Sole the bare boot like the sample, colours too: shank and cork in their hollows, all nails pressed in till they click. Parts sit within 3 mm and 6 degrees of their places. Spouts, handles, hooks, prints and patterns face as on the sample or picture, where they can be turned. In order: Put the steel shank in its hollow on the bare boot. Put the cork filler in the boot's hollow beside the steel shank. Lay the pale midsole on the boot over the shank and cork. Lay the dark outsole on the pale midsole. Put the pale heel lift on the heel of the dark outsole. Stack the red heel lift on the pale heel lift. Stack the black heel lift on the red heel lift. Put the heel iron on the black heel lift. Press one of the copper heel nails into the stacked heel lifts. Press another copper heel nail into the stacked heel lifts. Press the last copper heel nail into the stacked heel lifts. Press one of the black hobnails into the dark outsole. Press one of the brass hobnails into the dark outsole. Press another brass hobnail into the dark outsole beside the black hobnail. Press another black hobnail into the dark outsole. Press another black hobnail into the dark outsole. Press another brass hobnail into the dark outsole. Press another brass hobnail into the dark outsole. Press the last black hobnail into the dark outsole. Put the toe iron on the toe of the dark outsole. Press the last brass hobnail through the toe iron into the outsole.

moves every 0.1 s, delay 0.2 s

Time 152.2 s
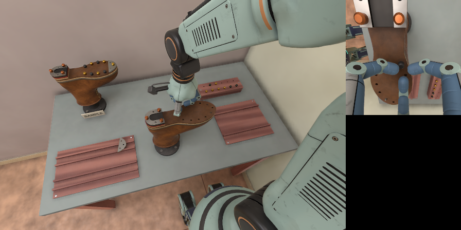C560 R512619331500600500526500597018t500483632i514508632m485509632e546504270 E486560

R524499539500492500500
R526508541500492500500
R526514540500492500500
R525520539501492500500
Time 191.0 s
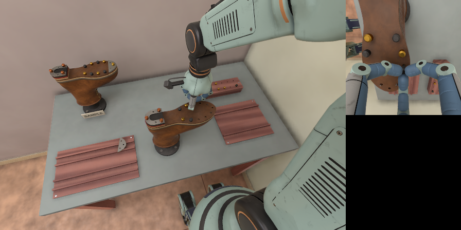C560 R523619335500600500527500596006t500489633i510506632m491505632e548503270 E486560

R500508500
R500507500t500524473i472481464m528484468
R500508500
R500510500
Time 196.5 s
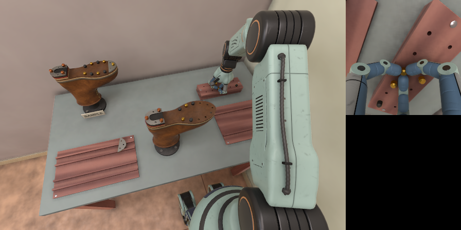C560 R567675394500600500475500597009t500488633i512506632m489506632e560553330 E486560

Rt500519485i476486475m522487476
Rt500519484i476486474m523487475
Rt500518486i477486477m522487478
Ri478486477m523488477
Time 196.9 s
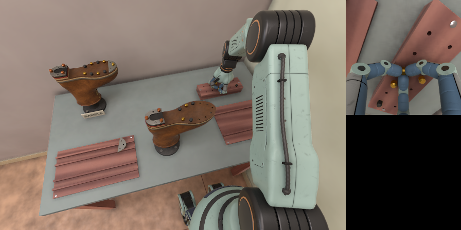C560 R567675394500600500475500597007t500489632i510506632m491505632e560553330 E486560

hold
Ri479485477
R500499500
R500493500
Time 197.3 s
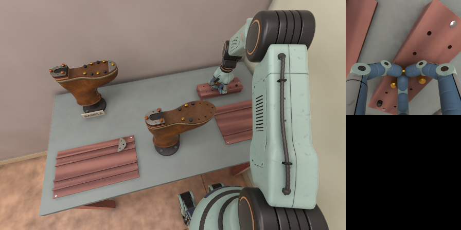C560 R567675394500600500475500597006t500489632i509507632m490505632e560553330 E486560

R499485499
R497476494500502500500
R494470488500504500500
R490463481500505500500
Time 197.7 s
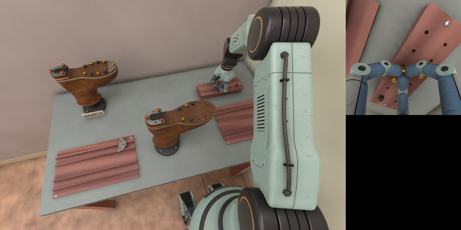C560 R567670393500600500476500597006t500489632i509507632m490505632e559551329 E486560

R487459475499506500500
R485458471499507500500t500518484i478484474m525488474
R484459470499506501500t500521482i476482470m527487470
R483459469499506501500t500523479i474481466m529486466
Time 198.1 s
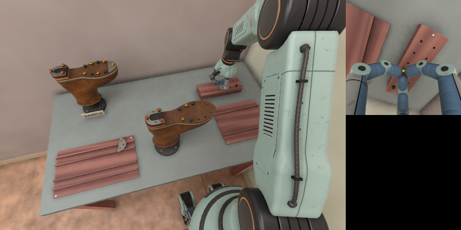C560 R562654384500600500484500599006t500489632i509507632m490505632e557536320 E486560

R483460468499506500500t500524478i473481464m530485464
R483461468499506500500
R483461468499507500500
R482461467499507500500
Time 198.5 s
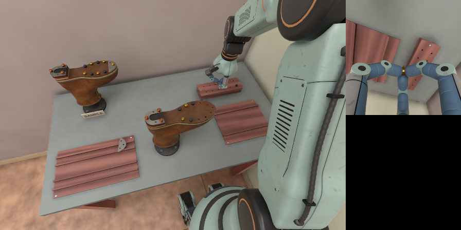C560 R555636371500600500493500600006t500489632i509507632m490505632e553521304 E486560

R481463465499506500500
R481466464499507500500
R480469463499507500500
R478474459499508500500
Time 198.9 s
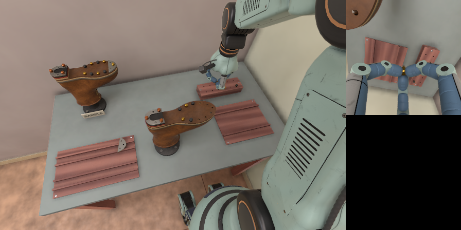C560 R547620356500600500503499600006t500490632i509507632m490505632e551509286 E486560

R477480457499508500500i473480463m530485463
R476490455499508501500
R476501456499509501500
R479512460499508500500
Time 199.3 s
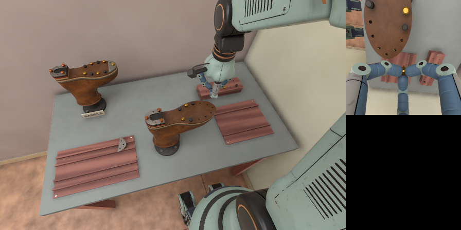C560 R537609338500600501515499599006t500490632i509507632m490505632e551502266 E486560

R482519466499507500500
R487518476
R492513486500502501500
R496507494500502501500t500522479i474479465m529486465
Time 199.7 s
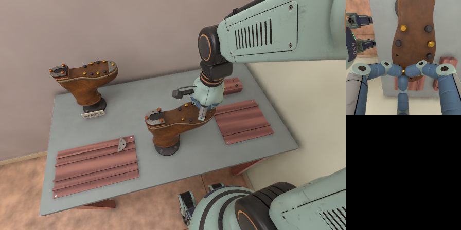C560 R528615321500600500526500597006t500490632i509507632m490505632e553501256 E486560

Rt500519483i478481471m527488471
Rt500517486i480482476m525490476
hold
hold
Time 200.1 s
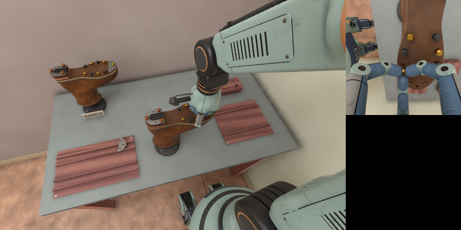C560 R527618319500600500528500596006t500489632i509507632m490505632e553501256 E486560

R501502500
R501503499
R500504499
R500504500
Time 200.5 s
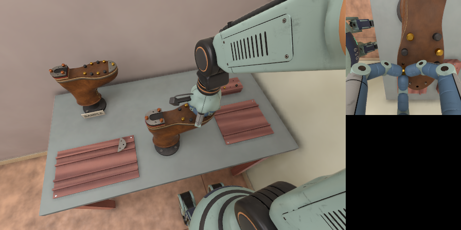C560 R527618319500600500528500596006t500489632i510507632m490505632e553501256 E486560

R500505500
R500505500i480481475
R500506500
R500508500
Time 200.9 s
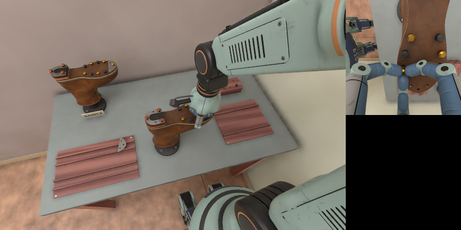C560 R527620319500600500527500596006t500489632i510507632m490505632e553501257 E486560

R500508500
R500507500
R500509500t500519484i477481472m525489474
R500511500t500521481i473485469m526485470
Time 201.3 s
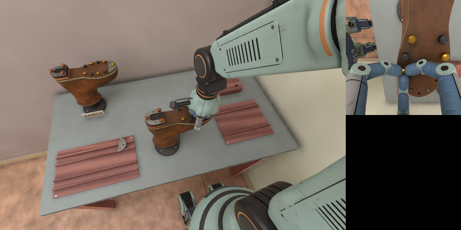C560 R527622319499600500527500596006t500489632i511506632m491505632e552501259 E486560

Rt500524478i471484465m528484466
Ri470483464m528484465
hold
hold
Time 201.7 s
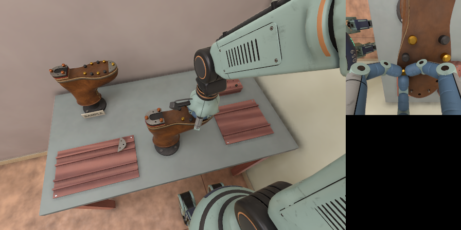C560 R527623319499600501527500596007t500489631i511506631m491506631e552501260 E486560

R500504500t500513491i482489485m518490485
R501500500t500499500i499499500m501500500
R501499500t500498500i502501500m499501500
R500499500t500497500m498502500
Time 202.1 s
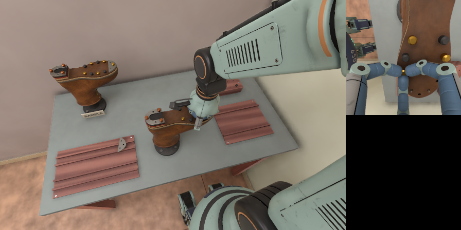C560 R527623319499600500527500596007t500489631i510506632m491505632e552501259 E486560

R500499500t500498500
hold
Ri501500500m498501500
Rt500499501
R500499501t500497501i502501501m497502501
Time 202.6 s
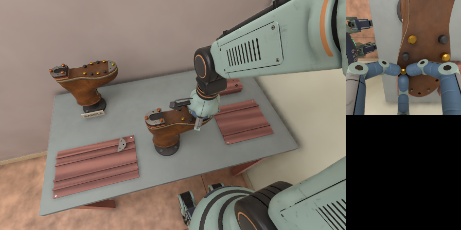C560 R527622319500600500527500596012t500486631i512507632m488507632e552501259 E486560

R502494502
R504488506500501500500
R510485516500503500500i501501500
R516485527500505500500m499500500
R522490536499506499500
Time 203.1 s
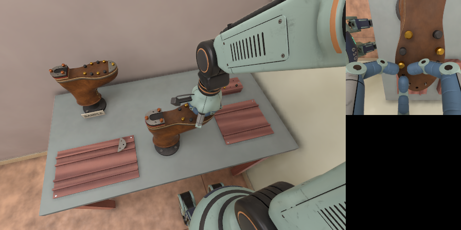C560 R529619321499600500528500596017t500483632i514508633m486508632e553501258 E486560

R526497542500507499500
R527505544500508500500
R527510543501507500500
R527515542501507499500
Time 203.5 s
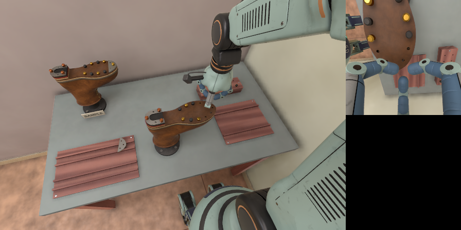C560 R539615337500600500538501593018t500483632i514508632m485508633e551502265 E486560

R526518542501507499500
R525520542501506499500
R525522541501506500500
R525524540501506500500
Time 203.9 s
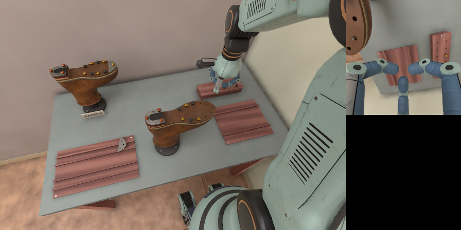C560 R550622355500600499547501588018t500483632i514508632m485508633e551508282 E486560

R524525539501506499500
R523527539501507499500
R523529538501507500500
R522532536501507500500
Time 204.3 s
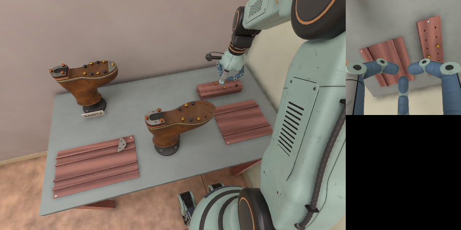C560 R561632372500600499555501583018t500483632i514508632m485508633e555517300 E486560

R520535534501507500500
R518538530501507499500
R516541526501507499500
R511541520501506500500
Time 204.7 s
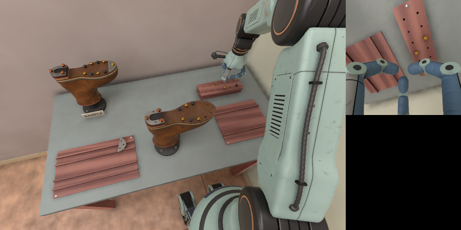C560 R571647388499600499564501577018t500483632i514508632m485508633e560532316 E486560

R507539513501505500500
R504530507501504499500
R501521503
R499510500501501500500
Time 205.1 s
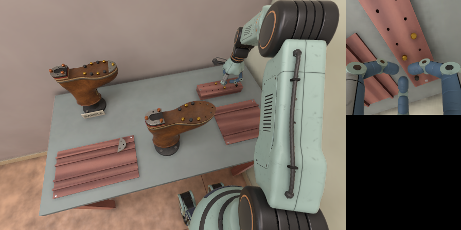C560 R576664395500600499570501571018t500483632i514508632m485508633e564547326 E486560

hold
R500500500
hold
R500501500
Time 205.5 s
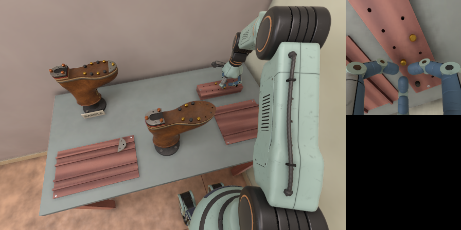C560 R576668396500600500572500570018t500483632i514508632m485508633e564550328 E486560

R500506500
R500511500
R500513500
R500512500
R500510500
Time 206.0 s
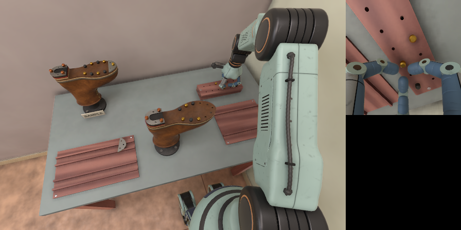C560 R576670396500600500572500570018t500483632i514508632m485508633e564552329 E486560

R500508500
R500505500
hold
hold
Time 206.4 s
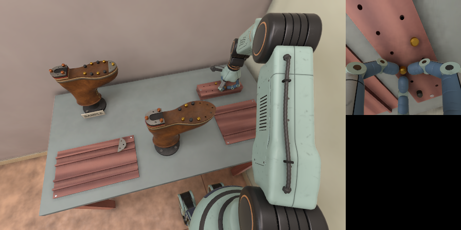C560 R576675396500600500572500570018t500483632i514508632m485508633e564555330 E486560

Rt500505500i496498500m504498500
hold
Rt500505500i496498500m504498500
Rt500504500i496497500m504498500
Rt500499500i498499500m501500500
